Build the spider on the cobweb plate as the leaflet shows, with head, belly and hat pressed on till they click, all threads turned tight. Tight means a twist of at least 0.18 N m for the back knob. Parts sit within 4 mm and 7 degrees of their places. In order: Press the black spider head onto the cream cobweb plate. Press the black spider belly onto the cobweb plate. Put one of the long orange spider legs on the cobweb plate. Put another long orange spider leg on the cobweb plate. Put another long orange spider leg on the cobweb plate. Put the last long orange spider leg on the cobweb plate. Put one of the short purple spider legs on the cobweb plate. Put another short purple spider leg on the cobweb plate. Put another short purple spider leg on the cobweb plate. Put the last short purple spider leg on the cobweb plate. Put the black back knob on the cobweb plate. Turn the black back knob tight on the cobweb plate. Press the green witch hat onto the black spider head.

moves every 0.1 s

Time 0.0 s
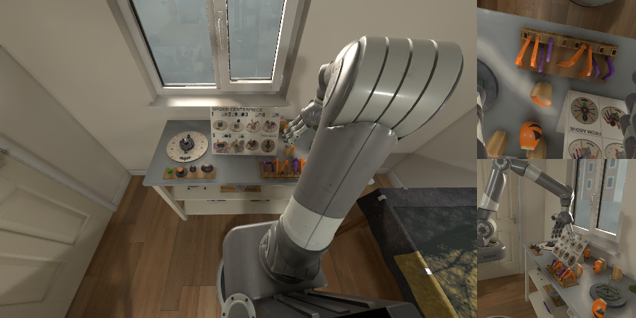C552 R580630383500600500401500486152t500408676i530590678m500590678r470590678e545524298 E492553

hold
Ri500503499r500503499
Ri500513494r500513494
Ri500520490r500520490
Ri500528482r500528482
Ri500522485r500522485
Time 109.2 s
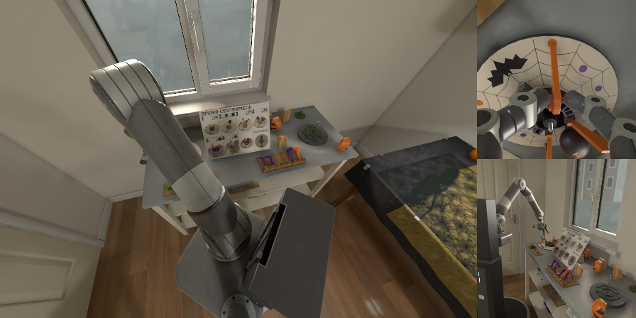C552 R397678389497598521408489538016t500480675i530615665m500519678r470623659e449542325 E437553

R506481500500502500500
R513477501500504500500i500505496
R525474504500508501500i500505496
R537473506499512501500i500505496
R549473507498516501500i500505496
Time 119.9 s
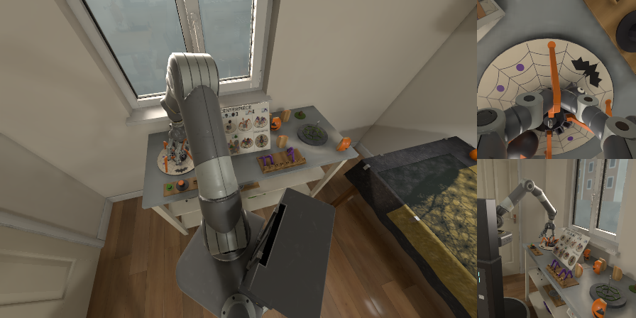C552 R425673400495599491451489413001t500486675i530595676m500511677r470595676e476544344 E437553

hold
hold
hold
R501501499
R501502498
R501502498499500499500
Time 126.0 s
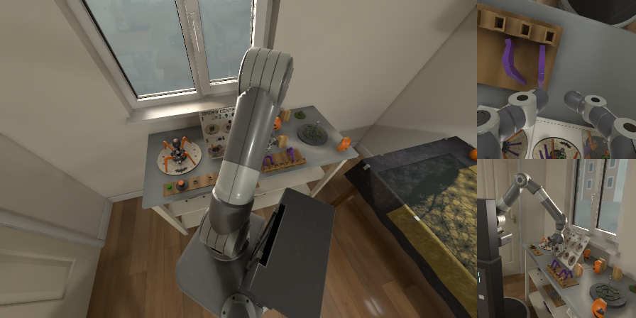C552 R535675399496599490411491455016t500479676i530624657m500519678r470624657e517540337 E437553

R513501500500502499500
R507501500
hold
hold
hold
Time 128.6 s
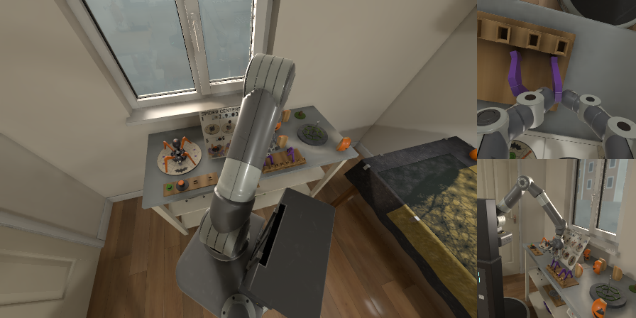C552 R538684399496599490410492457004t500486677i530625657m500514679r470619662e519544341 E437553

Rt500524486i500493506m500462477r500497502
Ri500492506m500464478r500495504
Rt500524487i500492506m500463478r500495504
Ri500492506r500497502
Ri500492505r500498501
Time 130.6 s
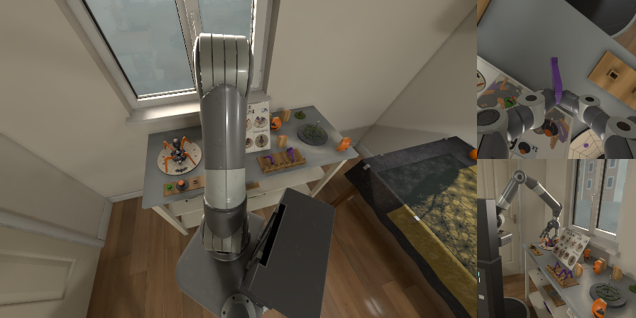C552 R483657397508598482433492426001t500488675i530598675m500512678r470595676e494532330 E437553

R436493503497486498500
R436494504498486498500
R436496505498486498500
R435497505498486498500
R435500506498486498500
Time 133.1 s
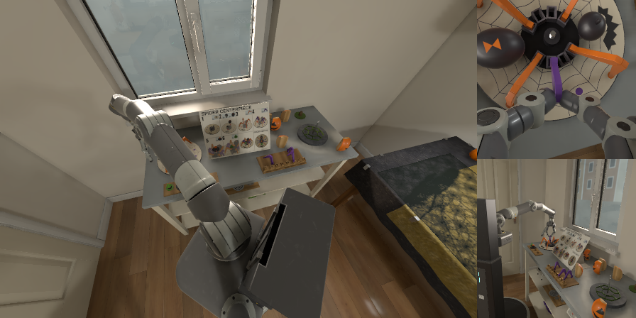C552 R385677410534594490500489401001t500488675i530598675m500512678r470595676e433589352 E437553

R501501501499500500500
R501502501
R501502501499500500500t500523488m500462477
hold
R500502500
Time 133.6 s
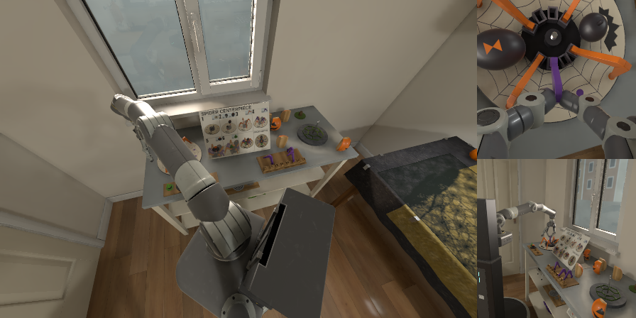C552 R386678411534593488500487401001t500488675i530598675m500512678r470595676e433591353 E437553

R500503500
R500505500
R500506500
R500507500
R501506500
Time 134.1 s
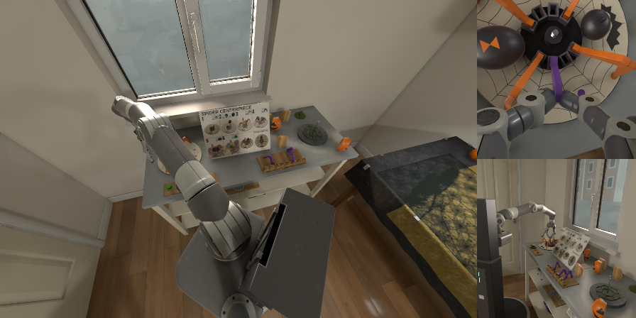C552 R386681411534593488500487401001t500488675i530598675m500512678r470595676e432593353 E437553

R501504500
R500502500
hold
hold
hold
Rt500518492m500470484
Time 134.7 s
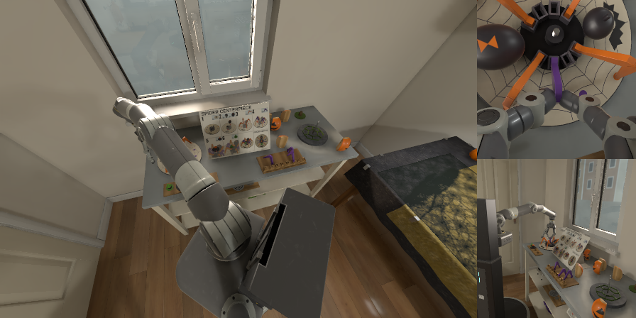C552 R386682411534593488500487401001t500488675i530598675m500512678r470595676e432594353 E437553

Rt500506498m500489496
Rt500499500m500501500
Rt500498500m500502500
Rt500497499m500503499
Rt500496499m500503499
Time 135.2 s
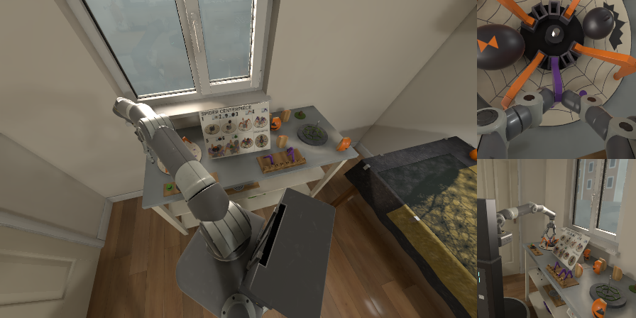C552 R386682411534593488500487401007t500485676i530598675m500515678r470595676e432594353 E437553

Rt500494500i500513492m500504500r500514493
Ri500519488m500502500r500520489
Rt500497500i500519487r500520488
Rt500498500i500513490r500515489
Ri500509492r500511491
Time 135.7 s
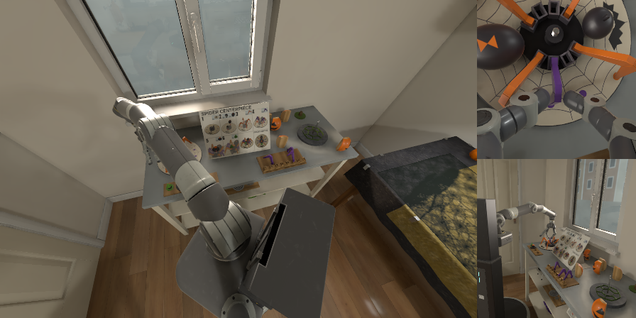C552 R386682411534593488500487401014t500481675i530618663m500518678r470616664e432593353 E437553

hold
Rt500498501i500504496r500505496
R500499500t500497501m500501501
R500495500
R501489500
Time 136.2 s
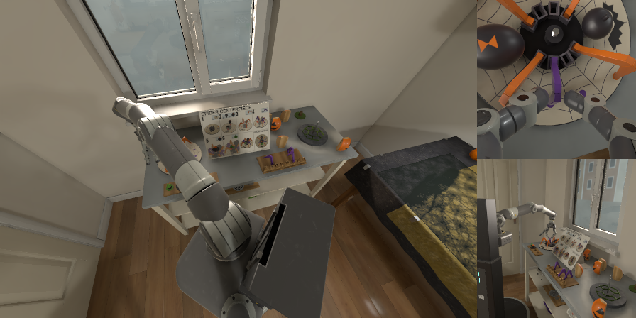C552 R386681411534593488500487401016t500479676i530624657m500519678r470625657e432593353 E437553

R505480500500501500500i500501500
R512474499500502500500t500501500
R525470498500505500500t500501500e526462503
R539469498500507500500e535453502
R551471498500509500500
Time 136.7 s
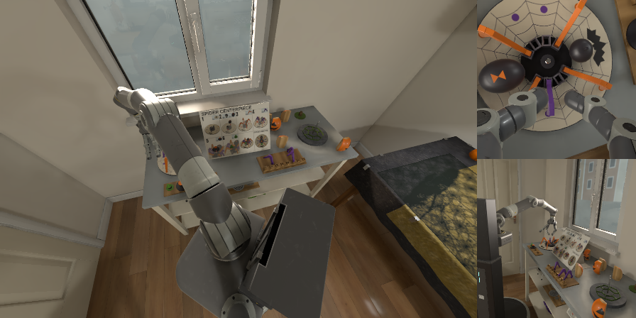C552 R397667410533594487494488401017t500479676i530625657m500519679r470625657e443576353 E437553

R558474496500511500500
R561478495500512500500
R564482496499512500500
R565486497499512499500
R564489497500512499500
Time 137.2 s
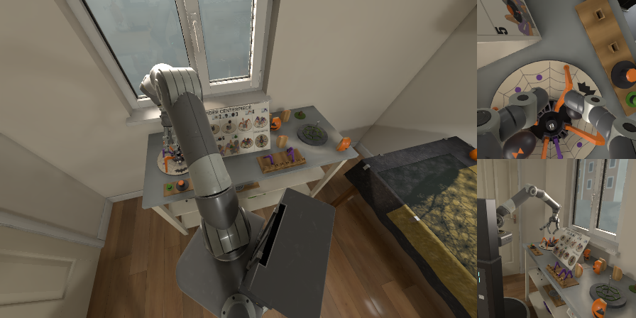C552 R431656408529594481472489405017t500479676i530625657m500519679r470625657e465553349 E437553

R565493497500513499500
R566497497499513499500
R566500498499512500500
R565501498500512500500
R565503498500513499500
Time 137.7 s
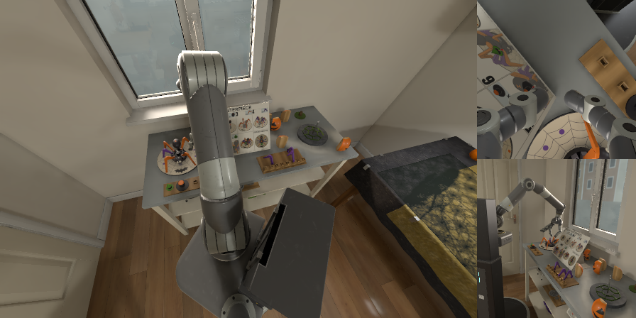C552 R463655407524594475452489413017t500479676i530625657m500519679r470625657e483543343 E437553

R565505498500513499500
R565506499500512499500e528497498
R565507499500512499500
R565508499500513499500
R565509500501513499500
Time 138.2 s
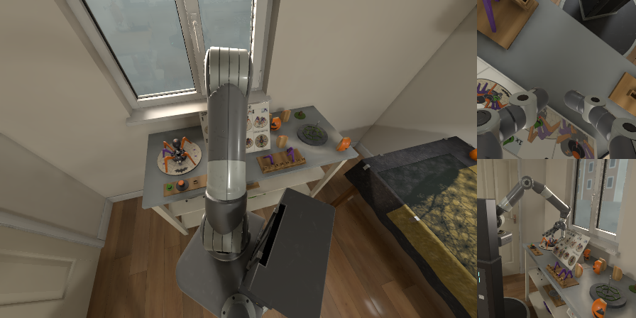C552 R500658406518594470432490427017t500479676i530625657m500519679r470625657e498542343 E437553

R565509501501512499500
R565510500500512500500
R564511501500512500500
R564512501501512499500
R564512501501512499500
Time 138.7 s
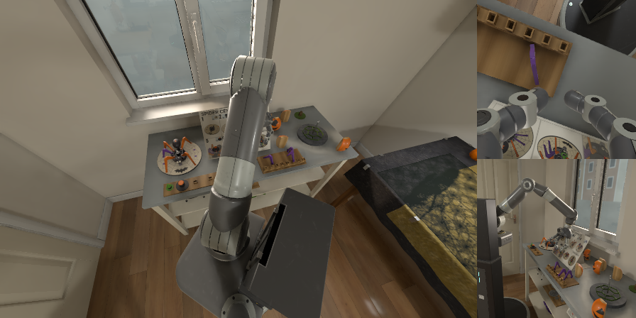C552 R540664407510594467415491448017t500479676i530625657m500519679r470625657e512548348 E437553

R563512501501512499500
R560513502500512499500
R554513502500511499500
R546511502501509499500
R538509502501507499500
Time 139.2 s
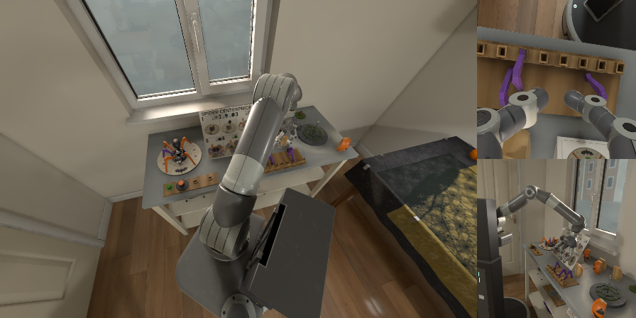C552 R571671408503594465406491467017t500479676i530625657m500519679r470625657e528562354 E437553

R530508501501505499500
R523507501501504499500
R516505501501503499500
R509503500500502499500
R504501500
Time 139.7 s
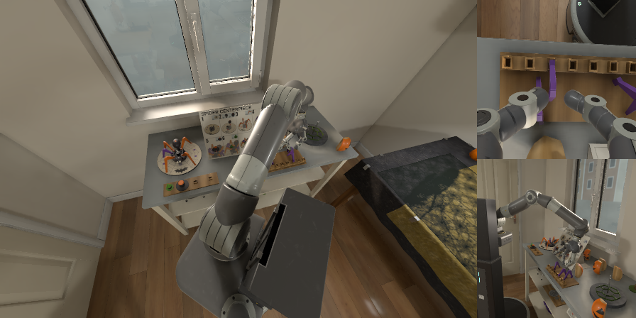C552 R583675408502594466404493475017t500479676i530625657m500519679r470625657e534569356 E437553

hold
hold
hold
R500502500
R499505499
R499508498
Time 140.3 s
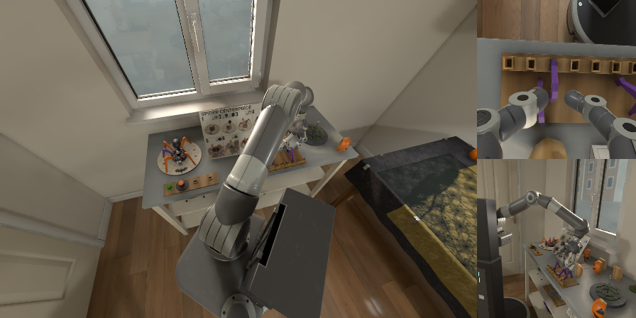C552 R583676408502594466403493475017t500479676i530625657m500519679r470625657e534570356 E437553

R499510498500501501500
R500511499
R501510500
R500509500
R499508499
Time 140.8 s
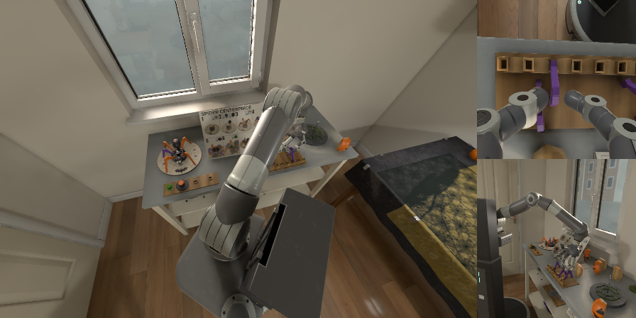C552 R583681408501594465403492476017t500479676i530625657m500519679r470625657e535572357 E437553

R499505499
R500503500
hold
hold
hold
Rt500505500m500495500
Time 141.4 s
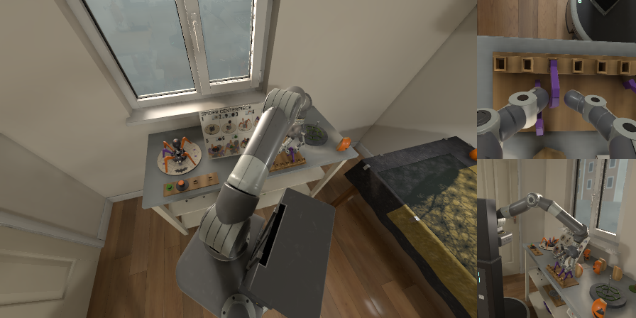C552 R583683408501594466403492476017t500479676i530625657m500519679r470625657e535573357 E437553

Rm500494500
Rt500506500m500494500
Rt500506500m500494500
Rt500506500m500494500
Rt500504498m500492497
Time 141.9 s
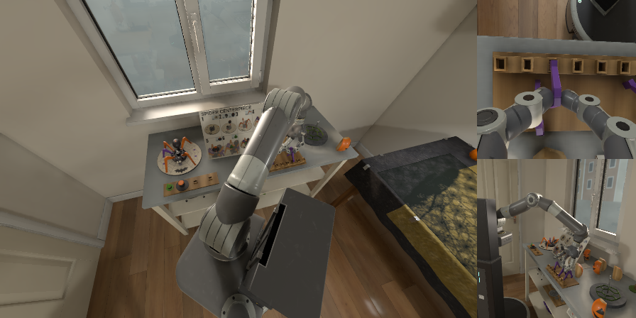C552 R583683408501594466403492476005t500485677i530625657m500513679r470625657e535573357 E437553

Rt500513494i500496503m500478489r500497503
Rt500521488i500493506m500465479r500493506
Rt500524487i500492507m500463477r500492507
Rt500525487i500492506m500462477r500492506
Ri500492506r500492506
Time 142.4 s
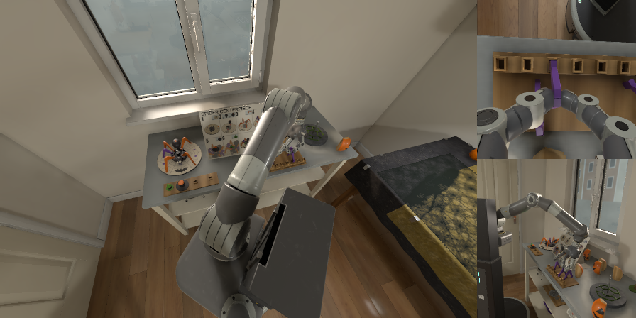C552 R583683408501594466403492476001t500487675i530617664m500511678r470617663e535573357 E437553

Rt500524488i500492506r500492506
Ri500492505r500492505
Ri500508493r500508494
Ri500509493r500509493
Ri500513490r500511491
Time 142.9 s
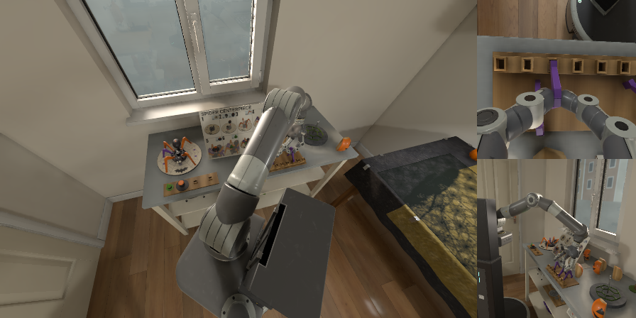C552 R583683408501594466403492476001t500487675i530612667m500511678r470613666e535573357 E437553

Ri500511491r500508493
Rr500508493
hold
hold
hold
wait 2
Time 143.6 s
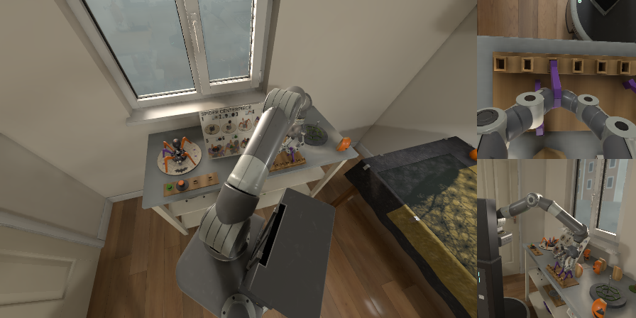C552 R583683408501594466403492476001t500487675i530626656m500511678r470626656e535573357 E437553

R500495500
R499489500
R497479500501501499500
R494471501501502499500
R483464502502506497500
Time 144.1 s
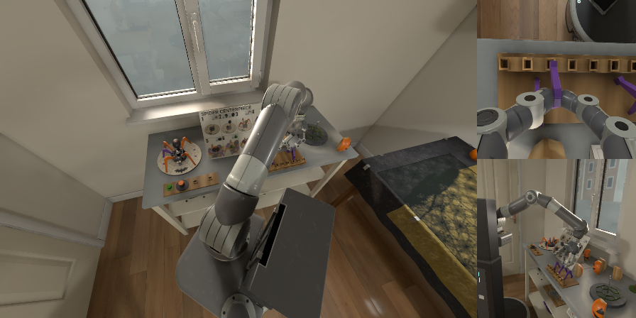C552 R581674408501594467403493477001t500487675i530626656m500511678r470626656e533568355 E437553

R471463503504511496500
R459462505506516495500
R451464506507519495500
R447467507508520495500
R444470507508520497500
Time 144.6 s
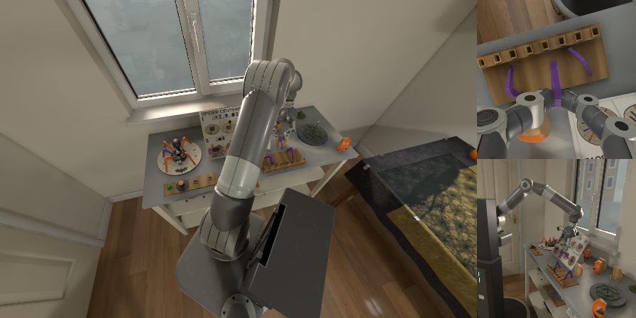C552 R558655411502598479400504508001t500487675i530626656m500511678r470626656e517547345 E437553

R442473506507521498500
R442475505506521499500
R441477505506521501500
R440479505506521502500
R440480504506520503500
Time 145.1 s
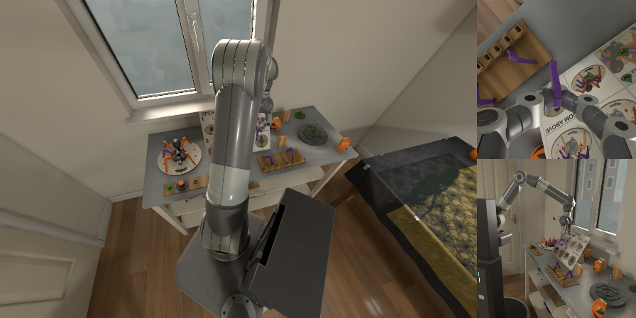C552 R525641415498600492412502547001t500487675i530626656m500511678r470626656e502534333 E437553

R439482503505520504500
R439483502504520504500e486489481
R439484501503520505500
R439486501502519506500
R437487500502519507500
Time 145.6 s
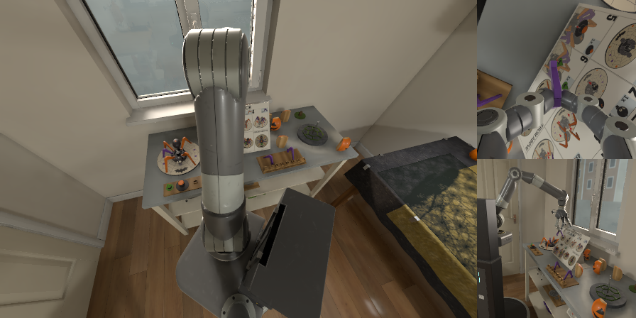C552 R491632416489599502437492577001t500487675i530626656m500511678r470626656e493529323 E437553

R437489499501519507500
R438491497500519508500
R438494497500519508500
R438498496499518509500
R439504494498517509500
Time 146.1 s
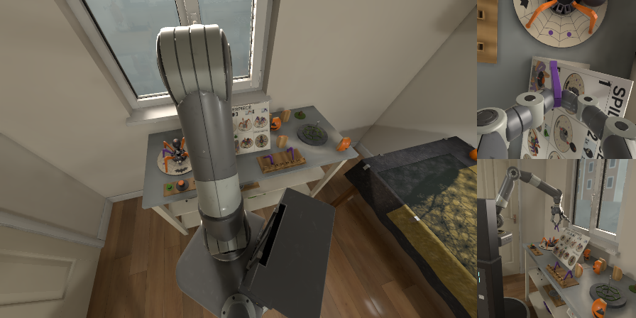C552 R455628415477597508471485594001t500487675i530626656m500511678r470626656e486527318 E437553

R443511494497516509500
R450520495497514508500
R460529495497512506500
R471541496498508505500
R480550497499505504500
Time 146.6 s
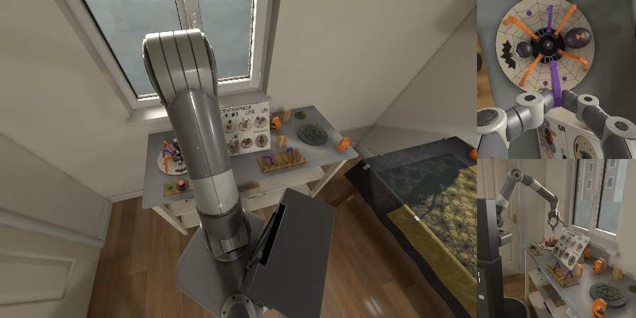C552 R431639412468594509496489599001t500487675i530626656m500511678r470626656e479530322 E437553

R491554499499503502500
R498554500500501501500
R501549500
R502541500
R502533499
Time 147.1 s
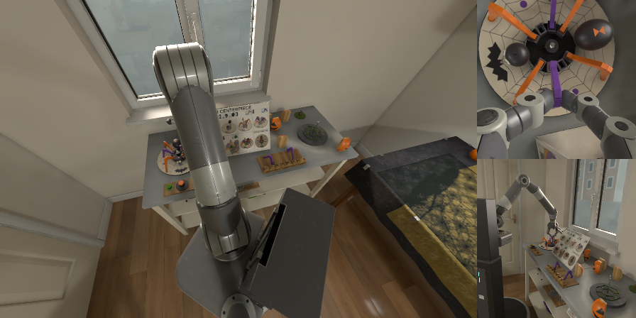C552 R426669411466594509500491600001t500487675i530626656m500511678r470626656e475538336 E437553

R502526500
R502517500
R501509500
R500504500
hold
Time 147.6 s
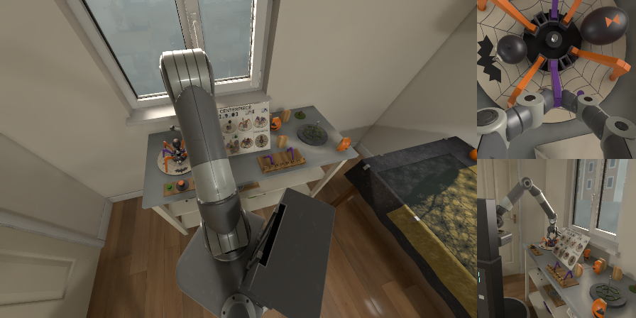C552 R427677411466594509499490599001t500487675i530626656m500511678r470626656e474542340 E437553

hold
hold
R500500500501500500500
R499501500502500499500
hold
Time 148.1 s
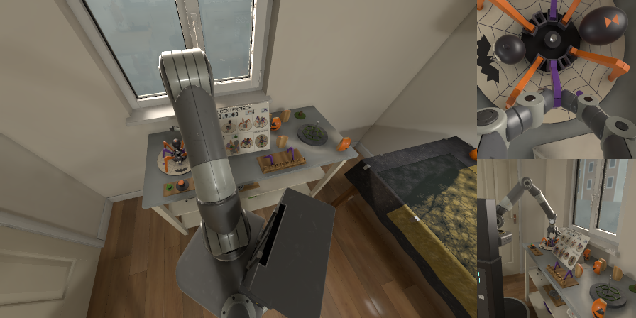C552 R426678411467594511499488599001t500487675i530626656m500511678r470626656e474541340 E437553

R499500499501499499500
R499500500502499499500
R499501500
R499502500
R500503500
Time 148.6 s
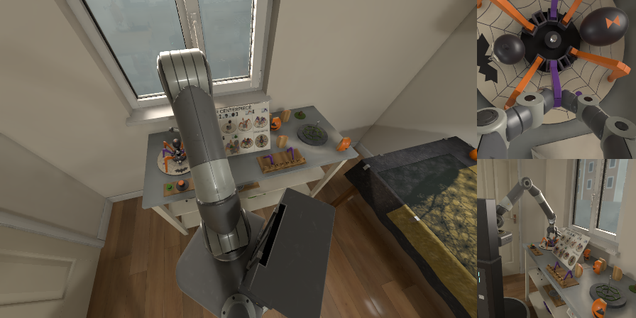C552 R426678411467594512498486599001t500487675i530626656m500511678r470626656e473541340 E437553

R500503500
R500504500
R500505500
R500506500
R500506500
